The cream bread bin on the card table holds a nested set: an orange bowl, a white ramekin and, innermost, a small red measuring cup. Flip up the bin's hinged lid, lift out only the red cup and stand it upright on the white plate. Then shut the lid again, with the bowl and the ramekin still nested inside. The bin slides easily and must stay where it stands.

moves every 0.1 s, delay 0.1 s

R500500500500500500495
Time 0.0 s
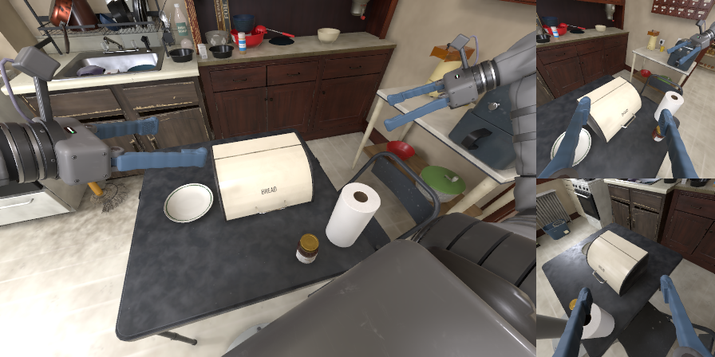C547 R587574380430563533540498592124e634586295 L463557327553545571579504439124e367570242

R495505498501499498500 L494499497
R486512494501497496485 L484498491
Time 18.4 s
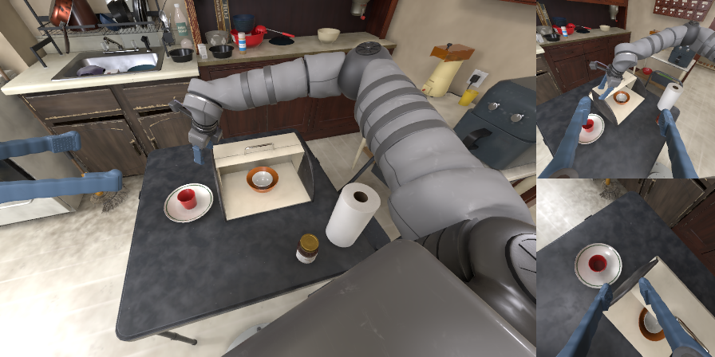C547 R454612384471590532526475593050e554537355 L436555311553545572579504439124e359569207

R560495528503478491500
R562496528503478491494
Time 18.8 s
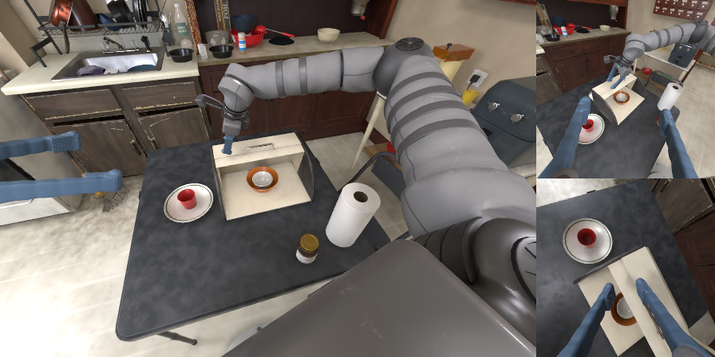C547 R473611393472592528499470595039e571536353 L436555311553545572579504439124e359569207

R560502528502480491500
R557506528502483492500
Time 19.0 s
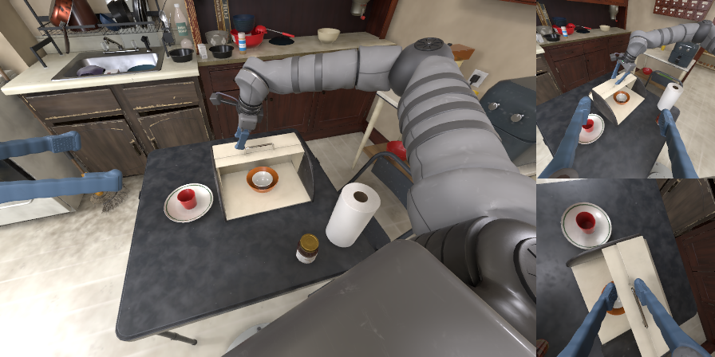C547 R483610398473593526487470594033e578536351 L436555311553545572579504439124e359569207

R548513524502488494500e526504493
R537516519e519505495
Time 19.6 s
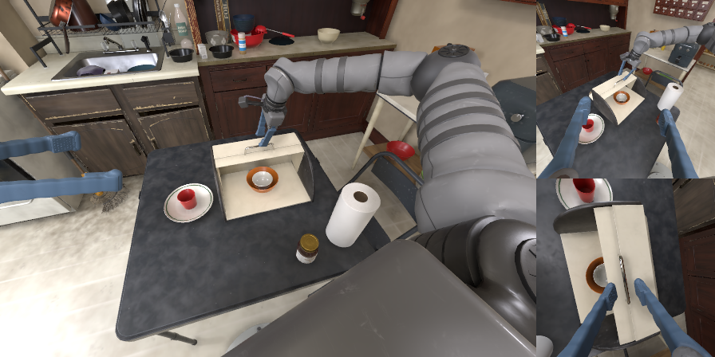C547 R498615405475594525475469592033e585538349 L436555311553545572579504439124e359569207

hold
R498508502500500500493
R496515503500500500490
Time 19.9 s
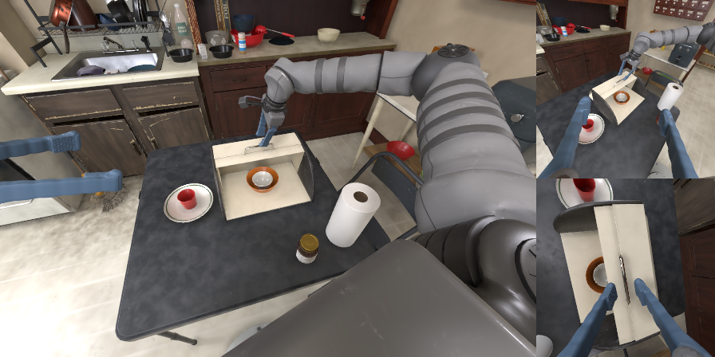C547 R498615405476594525475469592033e585538349 L436555311553545572579504439124e359569208

R494522505
R493523506
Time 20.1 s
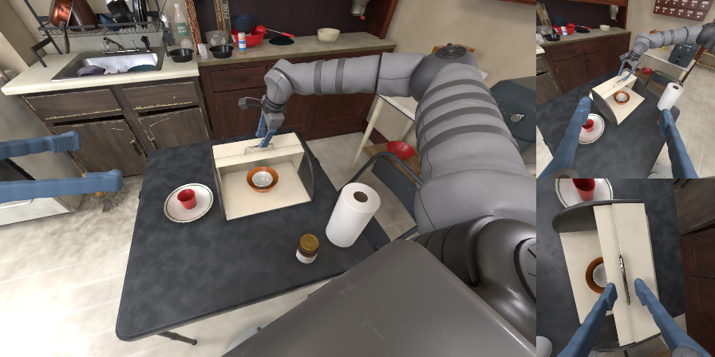C547 R497617405476594525475469592033e585539350 L436555311553545572579504439124e359569208

R494522505
R495520506501500500489
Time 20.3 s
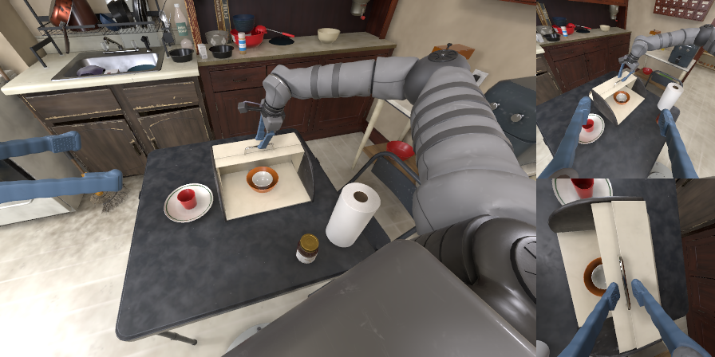C547 R496622406476594524475470592023e582541351 L436555311553545572579504439124e359569208

R496515504
R497510501
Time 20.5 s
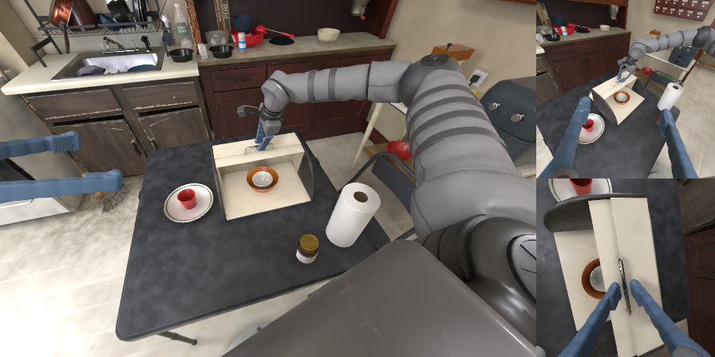C547 R495625407476594525475469592012e581543351 L436555311553545572579504439124e359569208

R501506490
R506504477
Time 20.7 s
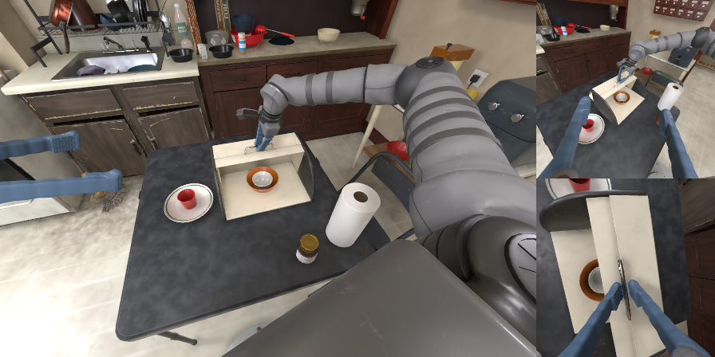C547 R495627408476594525475469592012e580543351 L436555311553545572579504439124e359569208

R511507461501500499500
R515512447
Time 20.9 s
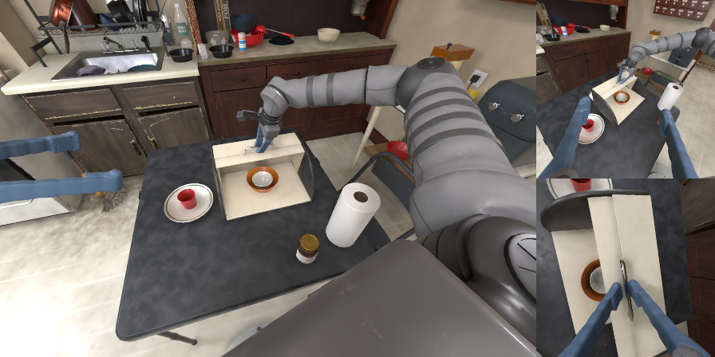C547 R495627405476594525475469592013e582543351 L436555311553545572579504439124e359569207

R517520440501501498500
R517526439
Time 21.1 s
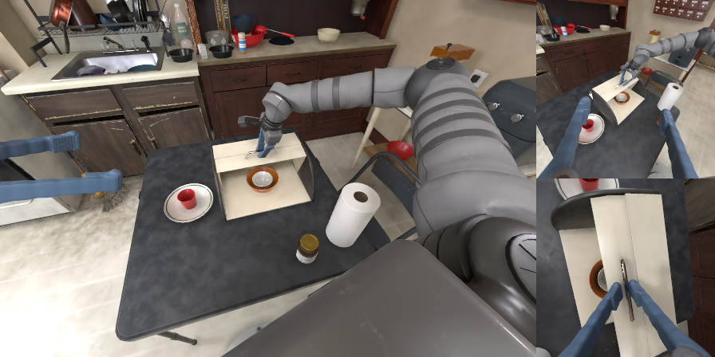C547 R498629395477594526475468591013e589544349 L436555311553545572579504439124e359569207

R516532441501501499500e518509493
R515539445500500499500
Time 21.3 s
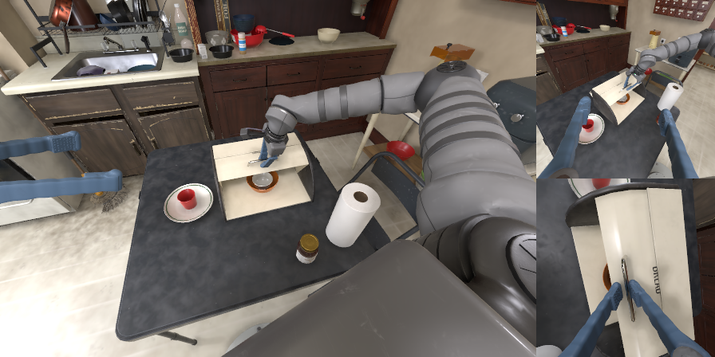C547 R501633386478593528475467591012e592545347 L436555311553545572579504439124e359569208

R513544449501500498500
R512549454
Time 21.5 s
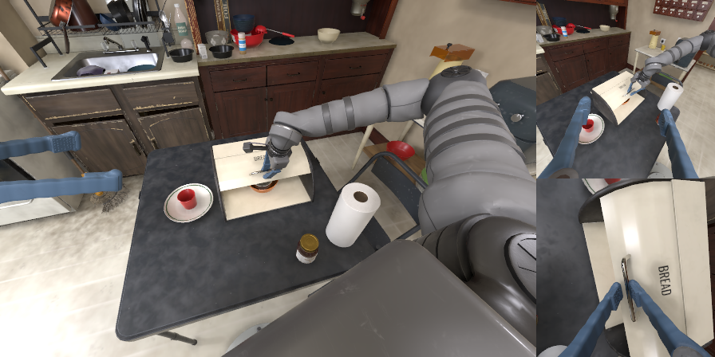C547 R503638379478593528476467591012e593546347 L436555311553545572579504439124e359569208

R511554460501500498500
R509556466
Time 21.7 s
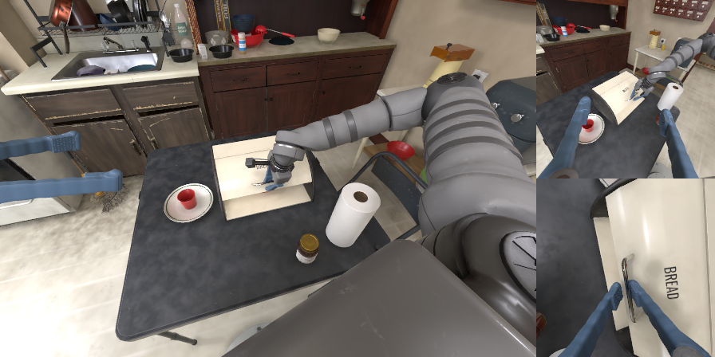C547 R505648370479593529475466591012e593552347 L436555311553545572579504439124e359569208

R507550475501500499500
R505540483
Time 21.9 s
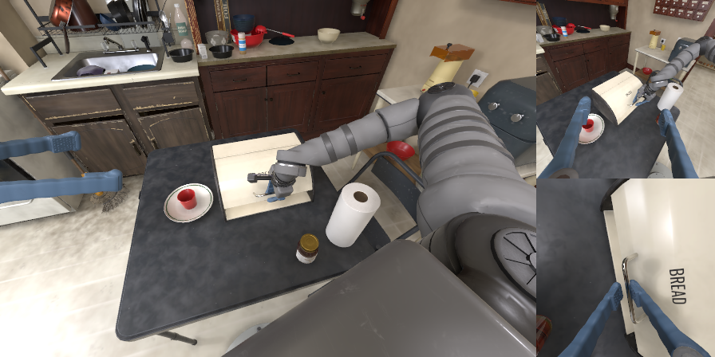C547 R507657364480593529475466591012e592557347 L436555311553545572579504439124e359569208

R503526490
R501515495
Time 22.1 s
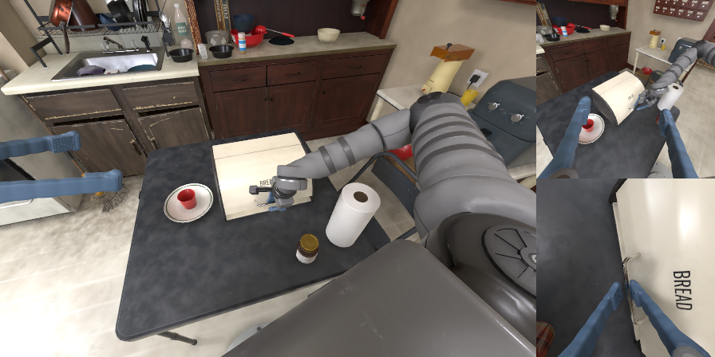C547 R507662362480593530475466591012e592559347 L436555311553545572579504439124e359569208

R500508498
R500504499
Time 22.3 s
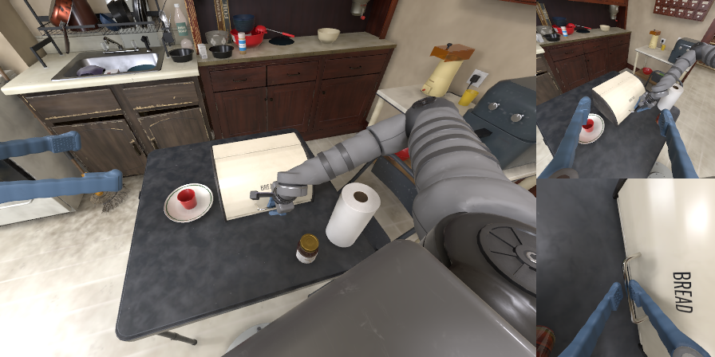C547 R508666361481593530475466590012e591561348 L436555311553545572579504439124e359569208

R500504499
R500504499e496499502
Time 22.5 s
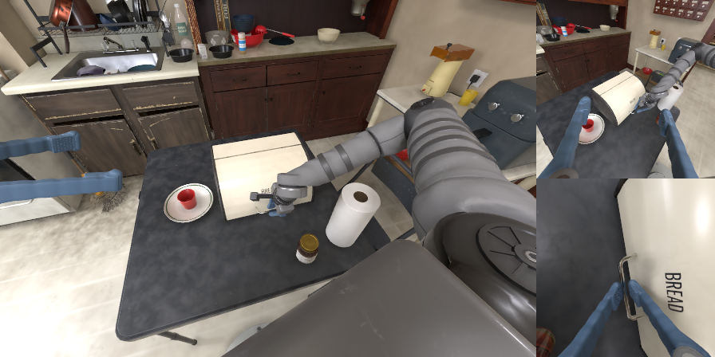C547 R508666361480593530475466590012e591561348 L436555311553545572579504439124e359569208

R500506499500501499500e495500502
R500507499e495501502
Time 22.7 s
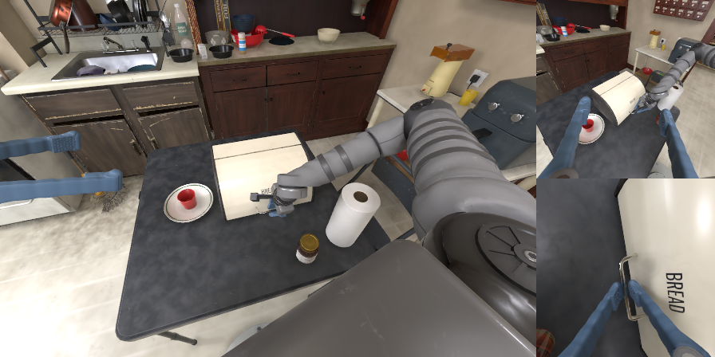C547 R508667360480593530475466591012e590561348 L436555311553545572579504439124e359569208

hold
R501504499500500500500
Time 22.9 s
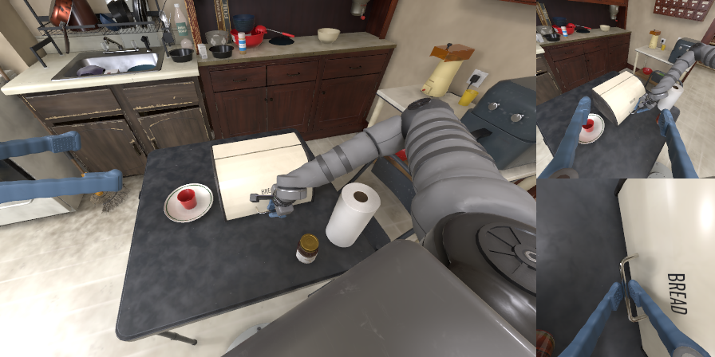C547 R508668360481593530475466591012e589561348 L436555311553545572579504439124e359569208

hold
hold
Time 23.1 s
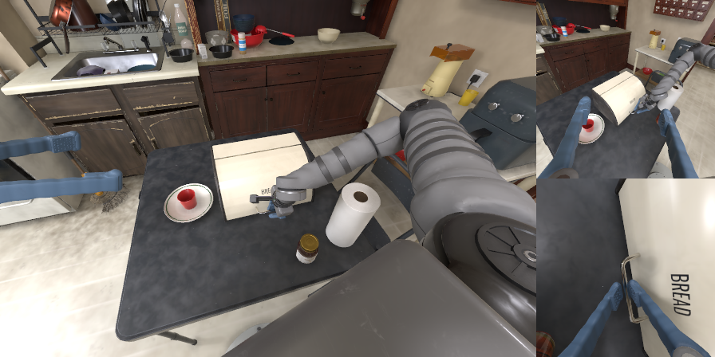C547 R508669360481593530475466591012e589562348 L436555311553545572579504439124e359569208

hold
R501495499500500500513
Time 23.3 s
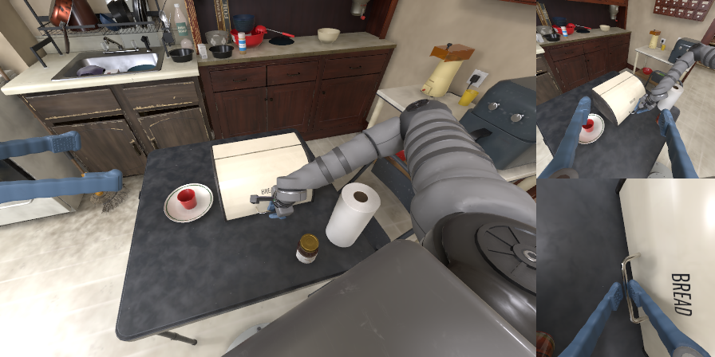C547 R508669360481593530475466591012e589562348 L436555311553545572579504439124e359569208

R502489497500500500520
R504479494
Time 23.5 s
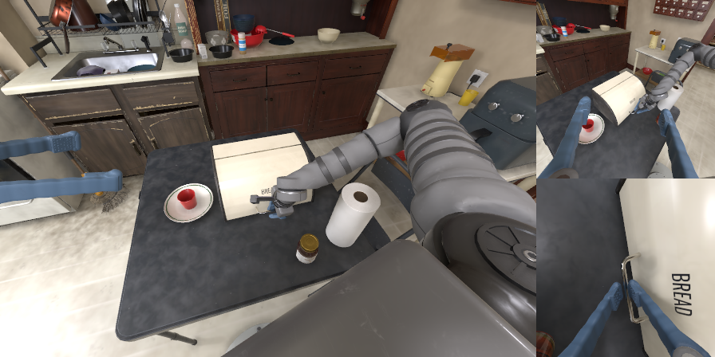C547 R508668360481593530475466591012e590561348 L436555311553545572579504439124e359569208

R505470490500500500536
R507461489
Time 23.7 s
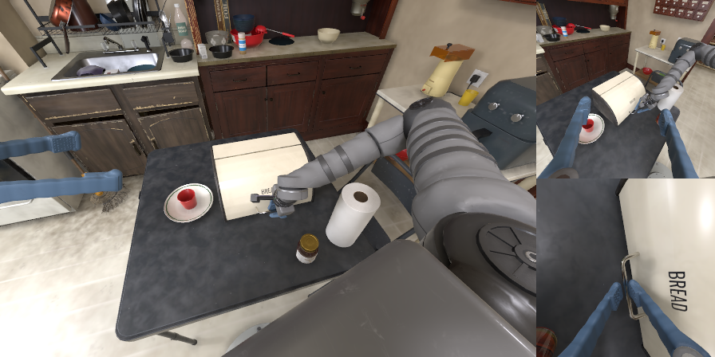C547 R509665359481593530475466591023e592559347 L436555311553545572579504439124e359569208

R507455488500500500540
R507449489500500500532e519473491
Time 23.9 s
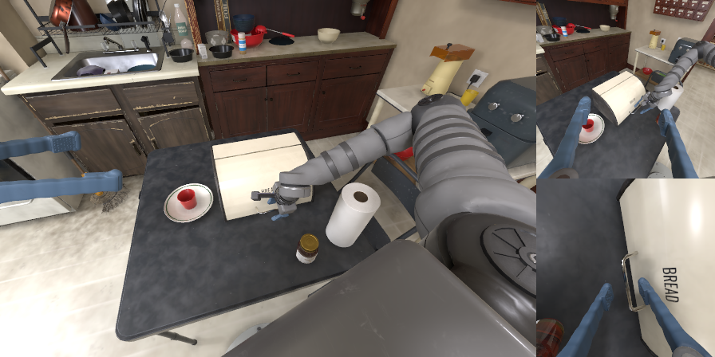C547 R510658357481593530475465591053e596556346 L436555311553545572579504439124e359569208

R506444490500500500540
R506442491500500499529
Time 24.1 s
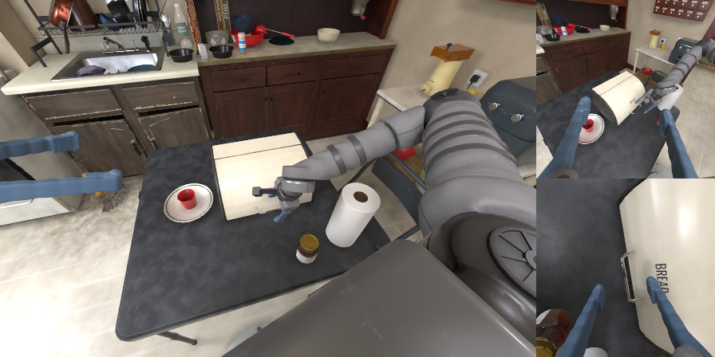C547 R511650355481593531476465591085e599551344 L436555311553545572579504439124e359569208

R506443491499500499528
R505452492
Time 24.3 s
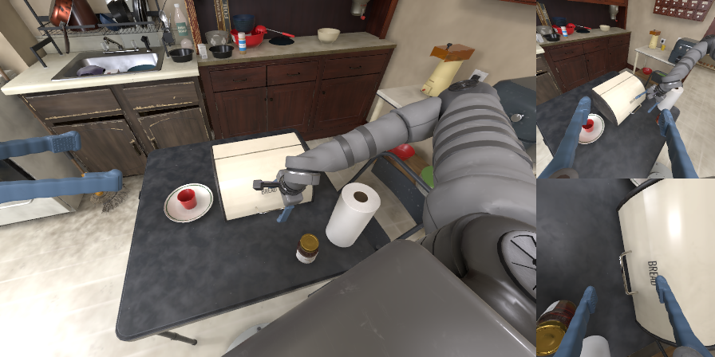C547 R512640354481593531475465590114e602547342 L436555311553545572579504439124e359569208

R503462494
R502477496
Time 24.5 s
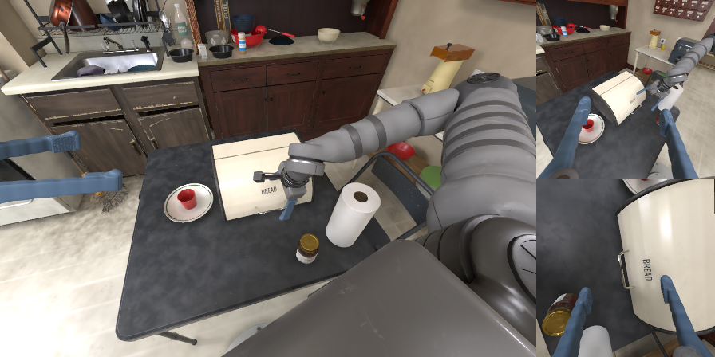C547 R513632352481593530475466591124e604545341 L436555311553545572579504439124e359569208

hold
hold
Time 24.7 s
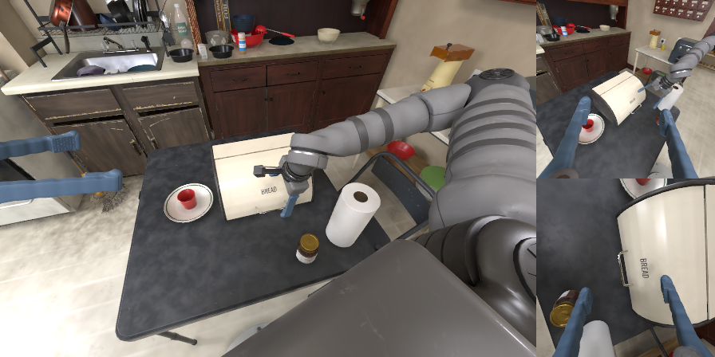C547 R513629352481594530475466591124e605544340 L436555311553545572579504439124e359569208

R500499500
hold
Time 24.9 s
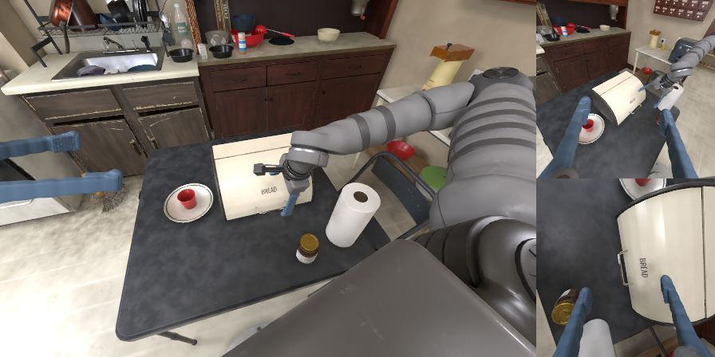C547 R513628352481594530475466591124e605544340 L436555311553545572579504439124e359569208

hold
hold
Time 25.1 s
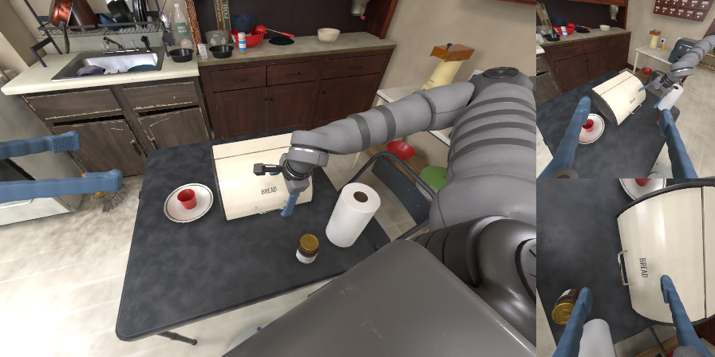C547 R513628352481594530475466591124e605544340 L436555311553545572579504439124e359569208

hold
hold
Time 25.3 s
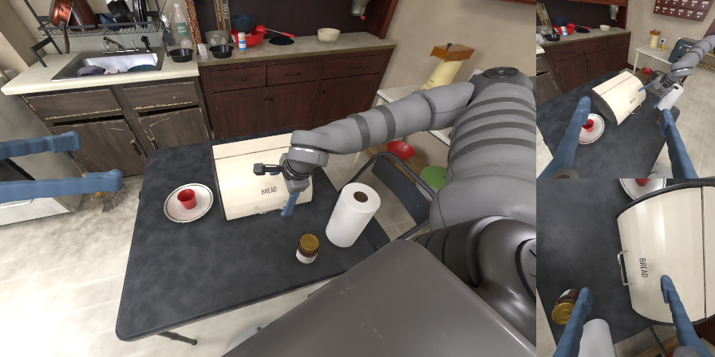C547 R513628352481594530475466591124e605544340 L436555311553545572579504439124e359569208

hold
hold
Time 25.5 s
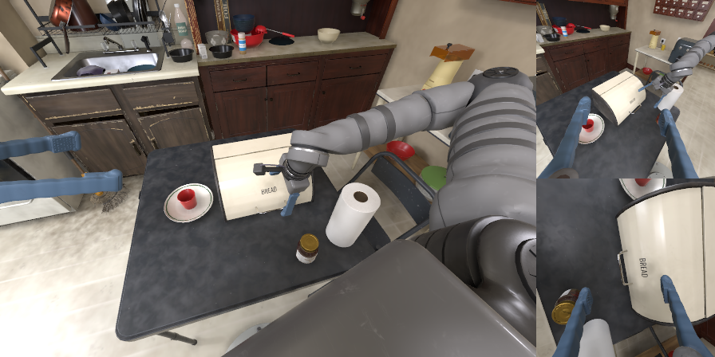C547 R513628352481594530475466591124e605544340 L436555311553545572579504439124e359569208

hold
hold
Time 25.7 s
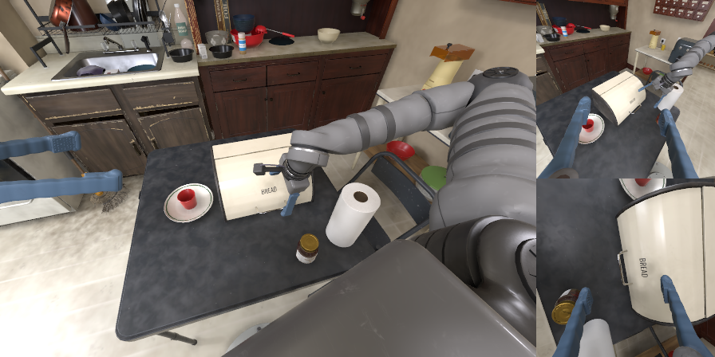C547 R513628352481594530475466591124e605544340 L436555311553545572579504439124e359569208

done
